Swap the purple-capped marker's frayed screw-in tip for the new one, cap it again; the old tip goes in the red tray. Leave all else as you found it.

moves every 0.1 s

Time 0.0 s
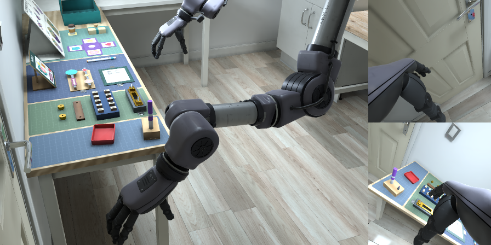C532 R487655622500600500405500468096t515488623i526605624m505606625r484606622l460602603e569573676 L478655401500600500595500532096t515512623i526395624m505394625r484394622l460398603e568609453

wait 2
Rr501490501l500498501
Rr504458494l505476507
Rr505437467l511447495
Rr503450447l512440467
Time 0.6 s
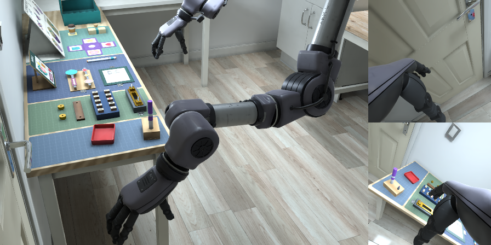C532 R487655622500600500405500468096t515488623i526605624m505606625r488561613l466574609e569573676 L478655401500600500595500532096t515512623i526395624m505394625r484394622l460398603e568609453

Rr501479458l507463454
Rr500497480l501491466
Rr500499493l499502485
Rr500500495l500501494
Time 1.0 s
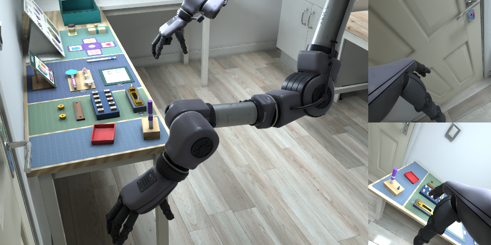C532 R487655622500600500405500468096t515488623i526605624m505606625r489540570l473537564e569573676 L478655401500600500595500532096t515512623i526395624m505394625r484394622l460398603e568609453

hold
Lr501511501l500502501
Lr504542494l505524507
Lr505563467l511553495
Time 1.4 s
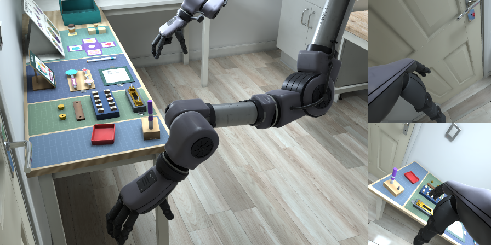C532 R487655622500600500405500468096t515488623i526605624m505606625r489540566l473538560e569573676 L478655401500600500595500532096t515512623i526395624m505394625r485411622l462405606e568609453

Lr503550447l512560467
Lr501521458l507537454
Lr500503480l501509466
Lr500501494l499498485
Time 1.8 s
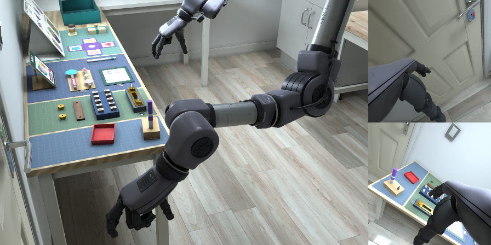C532 R487655622500600500405500468096t515488623i526605624m505606625r489540566l473538560e569573676 L478655401500600500595500532096t515512623i526395624m505394625r489460571l473463566e568609453

Lr500500495l500499494
R499499499
R497497496497499503500
R493493489493498506500
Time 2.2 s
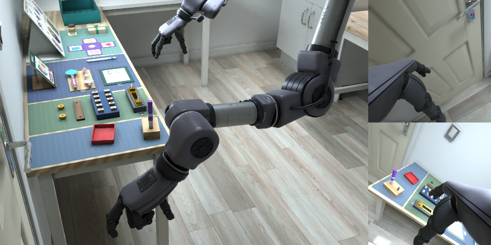C532 R486654621498600498405498468096t515488623i526605624m505606625r489540566l473538560e569573676 L478655401500600500595500532096t515512623i526395624m505394625r489460566l473462560e568609453

R490489482489496508500
R491485475485493509500
R497483470483490509500
R505483468482487507500
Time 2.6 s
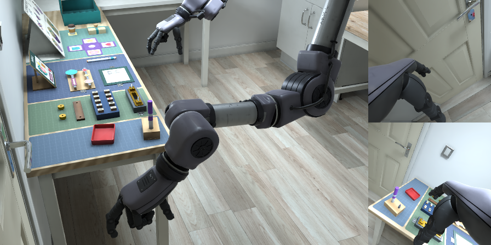C532 R483648611487597478410480461096t515488623i526605624m505606625r489540566l473538560e569573676 L478655401500600500595500532096t515512623i526395624m505394625r489460566l473462560e568609453

R514484466481484504500
R522487469483482500500
R526491475486483497500
R527496482490485495500
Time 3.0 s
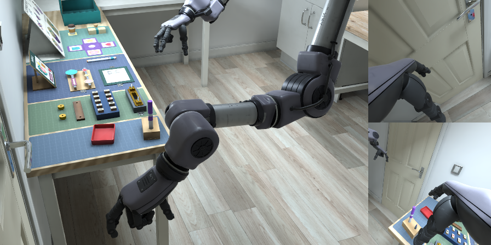C532 R491642597494588454422467447096t515488623i526605624m505606625r489540566l473538560e568572676 L478655401500600500595500532096t515512623i526395624m505394625r489460566l473462560e568610453

R522498488493489495500
R513499494496493496500
hold
hold
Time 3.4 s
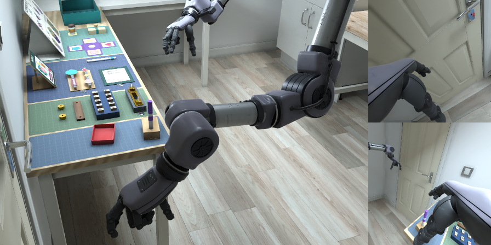C532 R498642593503585448426467441096t515488623i526605624m505606625r489540566l473538560e568572676 L478655401500600500595500532096t515512623i526395624m505394625r489460566l473462560e568609453

hold
R503498497499498501500t500502501i500498501m500498500 L497506510502501503500t500498501i500502501m500502500
R505496493497497502500t500505501i499495501m500494500 L494512522505503506500t500495501i499505501m500506500
R508494489496495502500t500508501i499492501m500491500 L494519534508504509500t500492501i499508501m500509500
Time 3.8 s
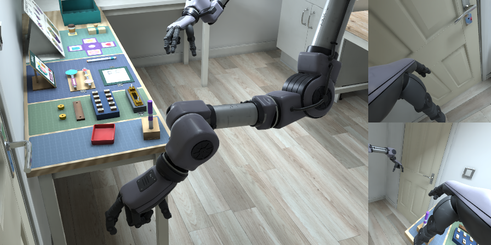C532 R499641592503584446428465440096t515490624i526603625m505604625r489540566l473538560e569573676 L476658405496600504595503530096t515510624i526397625m505396625r489460566l473462560e569611455

R509493485496494503500t500510501i499491500m500490500 L494521539510504511500t500490501i499509500m500510500
R509494481497493506500t500510500i499490500m500490500 L497523544511504510500t500490500i499510500m500510500
R509496478499493508500t500511500i499490500m500490500 L500522546512503508500t500489500i499510500m500510500
R504500478502495509500t500511500i499490500m500489500 L504521545513503507500t500489500i499510500m500511500
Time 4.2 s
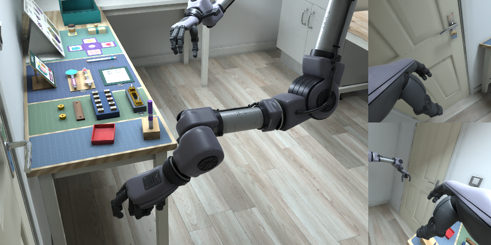C532 R502638585503582443436458436076t515501624i525591626m505592625r489540566l473538560e574580671 L474665421484597517596511526076t515499624i525409626m505408625r489460566l473462560e575616462

R499502479504498510500t500511500i499490500m500489500 L506520546513503506500t500489500i499510500m500511500
R495504479504500511500t500511500i499490500m500489500 L510519546514503504500t500489500i499510500m500511500
R493504479505501512500t500510500i499489500m500489500 L512518547514503503500t500490500i499511500m500511500
R491505478505502511500t500510500i500495500m500493500 L513516546514503502500t500490500i499511500m500511500
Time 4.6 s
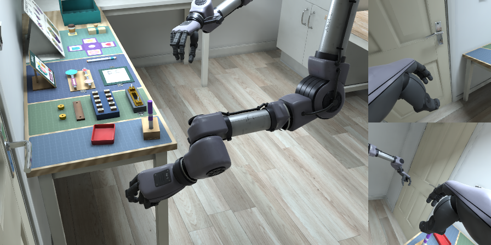C532 R501640576491585448445452432049t515515624i523578626m505578625r489540566l473538560e579591662 L477674442478591536596513525049t515485624i523422626m505422625r489460566l473462560e582619469

R490504478505502511500t500502500i500495500m500495500 L514514547515503502500t500492500i500505500m500505500
R488504478506503511500t500503500i500496500m500496500 L515511546515503502500t500497500i500503500m500504500
R488503478506503510500t500503499i500497499m500498499 L516510546515502503500t500501500i500502500m500501500
R490504477506501508500t501516496i499491498m500492497r500500498l500500498 L516508547515502503500t500495499i500505499m500504499r500500499l500500499
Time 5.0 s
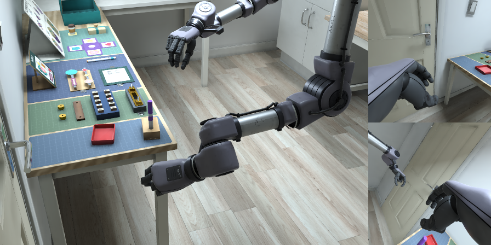C532 R496642567475586456450450429036t515521625i523571626m505571625r489540566l473538560e582602650 L484679462477581555597511523033t515477625i523429626m505430625r489460566l473462560e589622477

R494507476506498506500t500501500i500499500m500499500r500500499l500500499 L517505548516501503500t500498500i500501500m500501500r500499500
R501510477507495502500t500505499i500497500m500497500 L517502546516501503500i500499500r500499500
R508512478508493499500t499493502i500504501m500504502r500500501l500500501 L519500547517500503500m500499500r500500501
R511513480508492497500 L519497546517500503500m500499500l500500501
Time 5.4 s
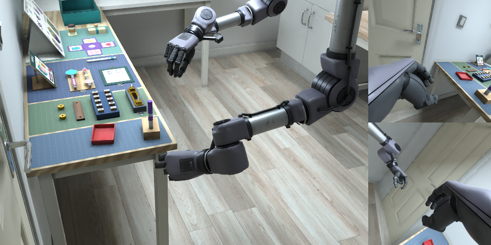C532 R495646556471589465457455421025t515528623i522568625m505568625r489540565l473538559e582610637 L492680486474562574596510525029t515475624i522431625m505431625r489459566l473462559e597623486

R512515482509492495500 L520495545517499503500
R512517483511492493500 L520491545518498504500
R511518485512493491500 L521488545519497504500
R510518488513495491500 L521485542520496504500
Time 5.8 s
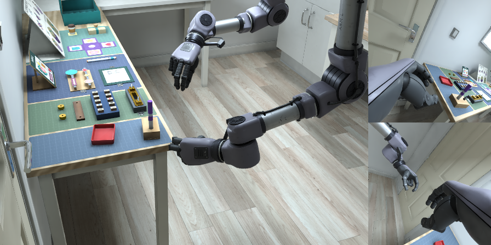C532 R500654549483596477463472411033t515523625i523570625m505571626r489540566l473538559e581615626 L501675506469540586595507531030t515476625i522431625m505431625r489460567l473462560e606622496

R509517490514496491500 L522482540520496504500r500500499
R507513492513498491500 L522478538520494505500
R505509494511499492500 L521477534520493505500
R503505495508500493500 L517479526517494503500
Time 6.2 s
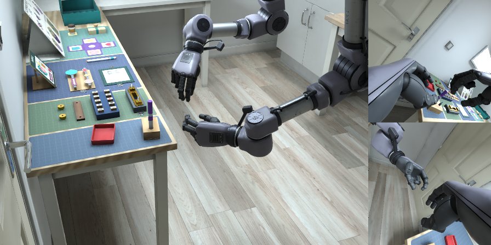C532 R504660546496600495464494407033t515523625i523571625m505571626r489540566l473538559e579619613 L509665523459511591591503541030t515476625i522431625m505431625r489460566l473462560e617619507

R501502495505500495500 L511484517512495502500
L505491509507497502500
hold
hold
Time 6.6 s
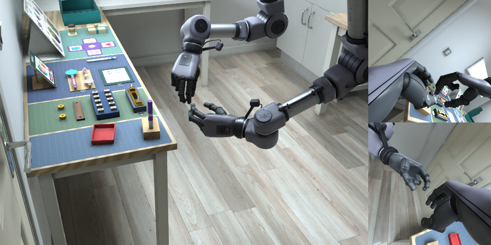C532 R504660545500600500464500407033t515523625i523570625m505571626r489540566l473538559e578620609 L512661527455500589589500545030t515476625i522431625m505431625r489460566l473462560e621616512

hold
B503498498
B512492494
B525483487
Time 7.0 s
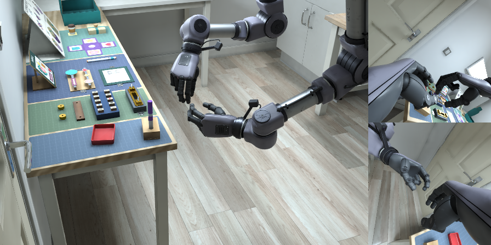C532 R503661546500600499463500407033t515523625i523571625m505571626r489540566l473538559e576620610 L511661528456500590590500544030t515476625i522431625m505431625r489460566l473462560e618616512

B537475481
L497499501 B545470477
B548467475
R499500500 B546469476
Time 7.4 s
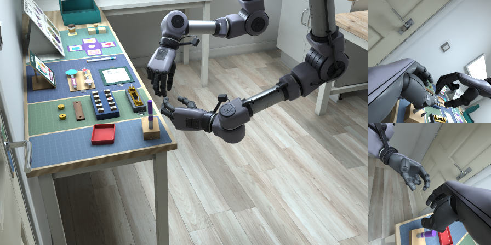C532 R481660557500600499457499410033t515523625i523571625m505571626r489540566l473538559e560620617 L488660539461500592592500539030t515476625i522431625m505431625r489460566l473462560e595616516

B541472478
B530480484
B517488491
hold
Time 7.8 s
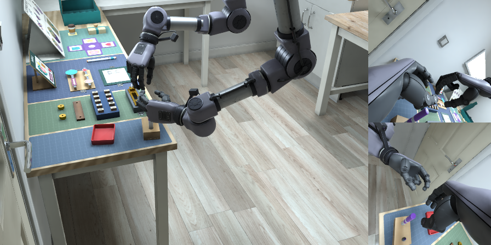C532 R466660567500600499453499412033t515523625i523570625m505571626r489540566l473538559e547620622 L472660548466500594594501534030t515476625i522431625m505431625r489460566l473462560e578617520

hold
hold
hold
hold
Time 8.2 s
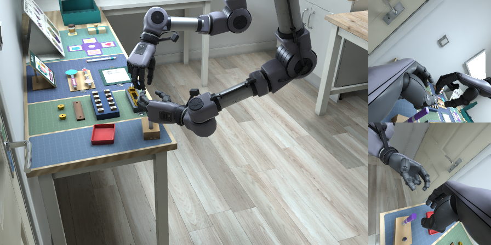C532 R467660567500600499453499412033t515523625i523570625m505571626r489540566l473538559e547620622 L473661548466500594594500534030t515476625i522431625m505431625r489460566l473462560e578616520

hold
hold
R500505500e500505500 L500505500e500505500
R500512500e500512500 L500512500e500512500
R500519500e500519500 L500519500e500519500
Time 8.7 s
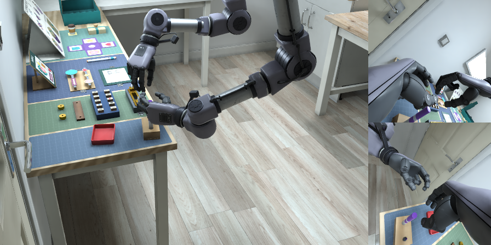C532 R466663567500600499453499412033t515523625i523571625m505571626r489540566l473538559e547622622 L473663548466500594594500534030t515476625i522431625m505431625r489460566l473462560e578619520

R500521500e500522500 L500521500e500521500
R500518500e500519500 L500518500e501519500
R500509500e500511500 L500509500e501510501
L500503500
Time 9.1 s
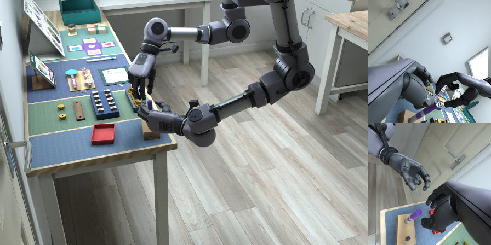C532 R466670567500600499453499412033t515523625i523570625m505571626r489540566l473538559e547630622 L473670548466500594594500534030t515476625i522431625m505431625r489460566l473462560e578626520

hold
hold
hold
R502501500 L500514504
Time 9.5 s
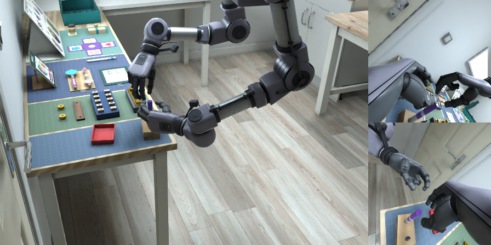C532 R466670567500600499453499412033t515523625i523570625m505571626r489540566l473538559e547630622 L473670548466500594594500534030t515476625i522431625m505431625r489460566l473462560e578626520

R504502499 L501528509
R504502499 L501541513
R505503499 L500548516
R505503499 L498544519
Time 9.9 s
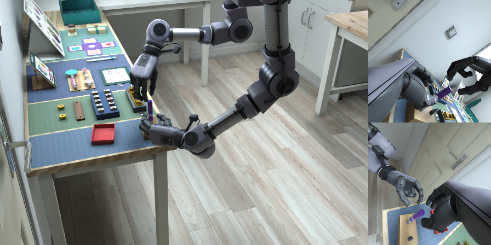C532 R468671566500600500453500412033t515523625i523570625m505571626r489540566l473538559e549629621 L472688554466500594594501534030t515476625i522431625m505431625r489460566l473462560e567630517

R504502499 L496532522
R503501500 L494519525500501499500
R502501500 L493507523
R502501500 L496501515
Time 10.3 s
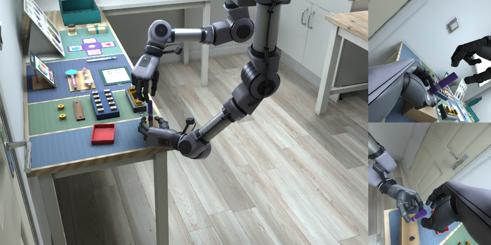C532 R470672566500600500453500412033t515523625i523571625m505571626r489540566l473538559e551629621 L470695564466499594594500534030t515476625i522431625m505431625r489460566l473462560e554631518

hold
L500500500
hold
R500501500 Lt500498500i500502500m500501500
R500505500501500500500 Lt500494500i499505500m500505500
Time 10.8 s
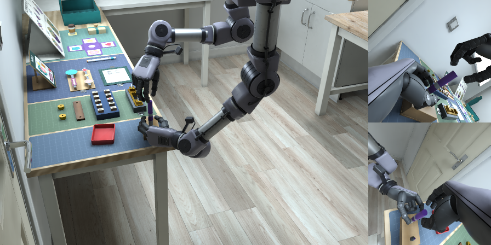C532 R470672566500600499453499412033t515523625i523570625m505571626r489540566l473538559e551629621 L470695565467500594594500533029t515475625i522431625m505431625r489460566l473462560e554631519

R500510500 L499500499i499505500
R500514500 Lt500495500i499506500m500505500
R500515500500501500500 Lt500495500i499506500m500505500
R501513500 Lt500495500i499506500m500505500
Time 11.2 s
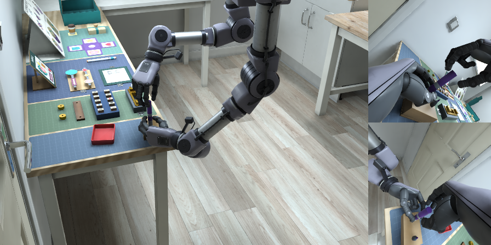C532 R470677566500600500452500412033t515523625i523570625m505571626r489540566l473538559e552629620 L470695564467500594594500533016t515469625i522438626m505437625r489460566l473462560e554631519

R501509500 Lt500495500i499506500m500505500
R500505500 Lt500500499i500501499m500505500
Lt501491497i500505498m500503498l500500499
Lt502476491i499511495m500508495r500500498l500500497
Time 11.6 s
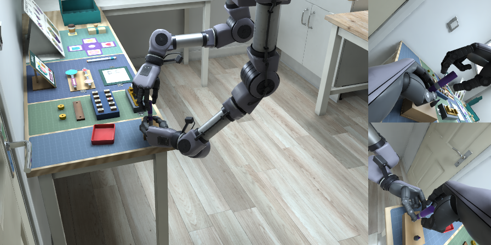C532 R470680566500600500452500412033t515523625i523570625m505571626r489540566l473538559e552629620 L470695564467500594594500533013t515469625i522441625m505441626r489460566l473462560e554631519

Lt504464484i499517493m500513492r500500497
Lt505464482i498519492m500515492r500500497l500500497
Lt505465483r500500497l500500498
Lr500500497l500500498
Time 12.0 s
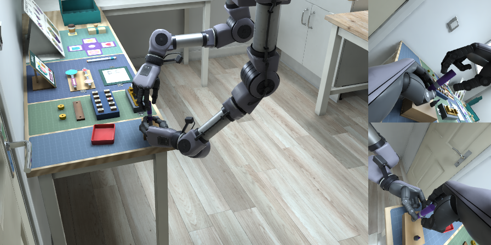C532 R470679566500600500452500412033t515523625i523570625m505571626r489540566l473538559e552628620 L470695564467500594594500533010t515465624i522441625m505441625r489460563l473462556e554631519

Lm500516492r500500497l500500498
Rt500503500i500498500m500498500 Lr500499497l500500498
R499500499t500506500i499495500m500494500
R498500498t500506500i499495500 Lr500499498l500499498
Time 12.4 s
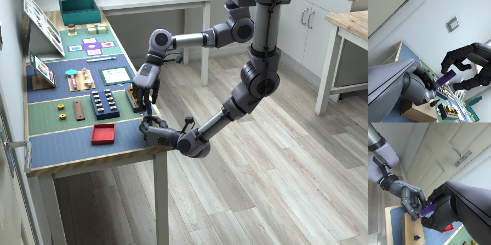C532 R470679566500600500452500412030t515524625i522569625m505570626r489540566l473538559e552629620 L470695564467500594594500533010t515465624i522441625m505441625r488459559l473462554e554631519

R497500498500499500500t500505500i499494500m500494500
R498500498t500505500i499494500m500494500 Lr500499498l500499498
Rt500504500i499494500m500494500
Rt500505500i499494500m500494500
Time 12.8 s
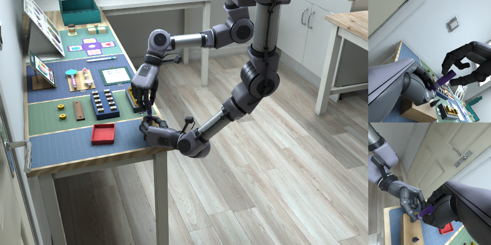C532 R469679565500600500453500412014t515532625i522562626m505560626r489540566l473538559e551629619 L470695564467500594594500533010t515465624i522441625m505441625r488458556l473461551e554631519

Rt500505500i500499500m500494500 Lr500499499l500499499
Rt500500499m500494499
Rt501509497i499493498m500496498
Rt502521492i499486495m500491494r500500497l500500498
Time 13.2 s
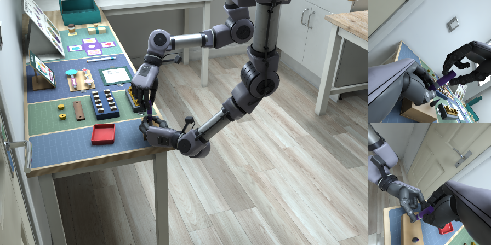C532 R469679565500600500453500412012t515532625i522561626m505557626r489540566l473538559e551629619 L470695564467500594594500533010t515465624i522441625m505441625r488457555l472460551e554631519

Rt503528489i499484494m500489493
Rr500500497l500500497
Rr500500497
Rl500500498
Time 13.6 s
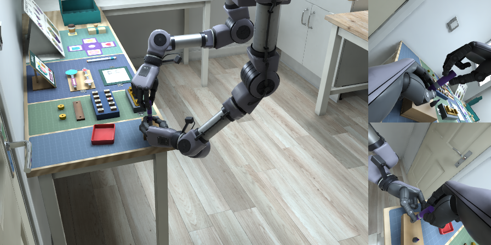C532 R469680565500600500453500412008t514535624i521559626m505556625r489540562l473538556e551629619 L470695564467500594594500533010t515465624i522441625m505441625r488457555l472460551e554631519

Rr500500497l500500498
R500498500
R500496500t504526489r500501497l500501498
R500494500
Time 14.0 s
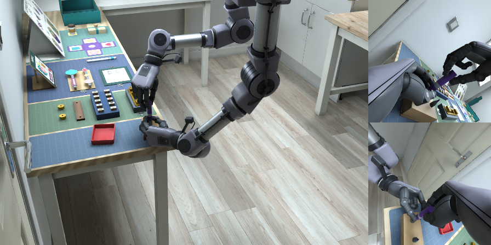C532 R469679565500600500453500412008t514535624i521559626m505556625r489540559l473538554e551629619 L470695564466500594594500534010t515465624i522441625m505441625r488457555l472460551e554631519

R500494500t505530487i499483493m500488494r500501498l500501498 L500501500
R499494500t505529487i498480492m500488494r500501498l500501498
R499493500t506532484i498478490m500487493
R500495500t505525489i498480492m500493497r500501499l500501498
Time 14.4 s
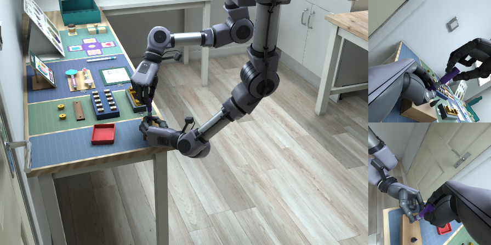C532 R469677565500600500453500412005t514537624i522561626m505552623r488542556l472539552e551629619 L470695564466500594594500534010t515465624i522441625m505441625r488457555l472460551e554631519

R501496500t505523491i498481493m500496498r500501499
Rl500501499
Ri498480492
hold
